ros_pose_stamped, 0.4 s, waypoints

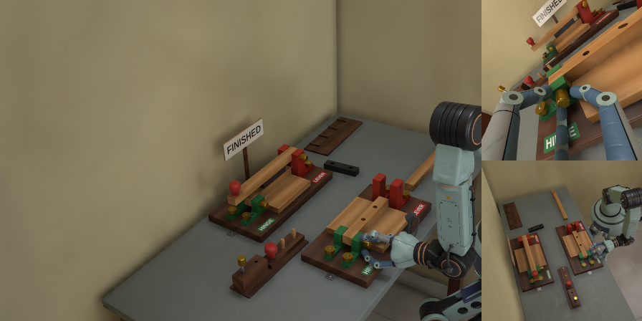R 360 103 68, 79 -56 -24, -41 -19 -89, 32, tips 0 -26 147, 20 12 146, -20 11 147. Base. Camera 517 1391 1150, 11 -85 -52, -99 -7 -9
pose: {position: {x: 0.3601, y: 0.1034, z: 0.0681}, orientation: {x: -0.494, y: 0.614, z: -0.592, w: 0.169}}
gripper: {position: 0.0322}
thumb: {thumb_x: 0.0000, thumb_y: -0.0261, thumb_z: 0.1466}
index: {index_x: 0.0200, index_y: 0.0118, index_z: 0.1464}
middle: {middle_x: -0.0199, middle_y: 0.0114, middle_z: 0.1465}
base: {forward: 0.0000, left: 0.0000, turn_left: 0.000}

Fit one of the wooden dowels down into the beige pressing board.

pose: {position: {x: 0.3293, y: 0.1249, z: 0.0712}, orientation: {x: -0.494, y: 0.614, z: -0.592, w: 0.169}}
gripper: {position: 0.0310}
thumb: {thumb_x: 0.0000, thumb_y: -0.0233, thumb_z: 0.1465}
index: {index_x: 0.0201, index_y: 0.0118, index_z: 0.1462}
middle: {middle_x: -0.0199, middle_y: 0.0114, middle_z: 0.1462}
